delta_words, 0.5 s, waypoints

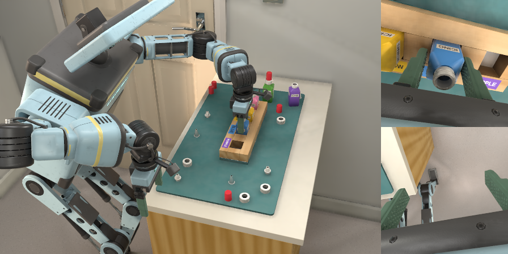R -164 893 873, 0 100 0, -27 0 -96, 110. L 130 994 1309, 0 100 0, -33 0 -94, 49. Base. Camera 1074, -4 60 80, 100 6 0

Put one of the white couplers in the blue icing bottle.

R right 0 tipaway 0 L up 20 cw 1 open 3 B500500500
